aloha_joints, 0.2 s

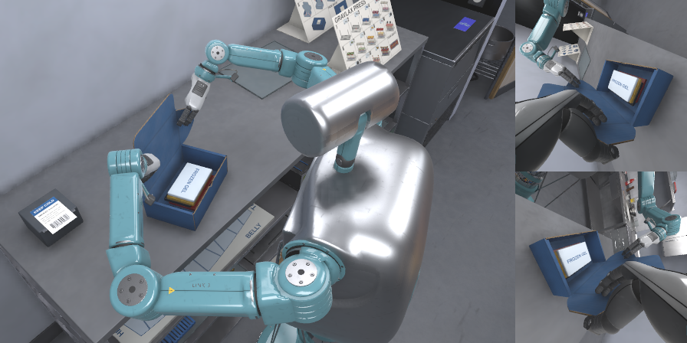R joints 86 53 -69 81 108 -68 -87, 585 -264 186, 49 2 -87, -17 98 -7, 46, tips 13 13 124, 21 70 125, 5 77 126. L joints 85 24 -68 88 79 -65 -46, 572 26 187, 47 2 -88, 8 99 7, 47, tips 13 -11 125, 21 -70 126, 4 -76 127. Torso joints 327. Base. Camera 14 615 1040, 24 -64 -73, -93 -37 2
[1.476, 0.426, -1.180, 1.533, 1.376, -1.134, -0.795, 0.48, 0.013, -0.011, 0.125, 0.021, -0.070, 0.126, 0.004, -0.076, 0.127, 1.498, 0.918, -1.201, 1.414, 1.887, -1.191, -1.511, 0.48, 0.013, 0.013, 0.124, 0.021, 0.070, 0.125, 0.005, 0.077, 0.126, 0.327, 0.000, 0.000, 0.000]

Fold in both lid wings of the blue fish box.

[1.437, 0.476, -1.186, 1.696, 1.205, -1.069, -0.505, 0.44, 0.015, -0.012, 0.125, 0.021, -0.064, 0.126, 0.005, -0.074, 0.125, 1.434, 1.062, -1.207, 1.644, 1.843, -0.942, -1.344, 0.44, 0.015, 0.014, 0.124, 0.021, 0.066, 0.125, 0.004, 0.076, 0.125, 0.328, 0.000, 0.000, 0.000]
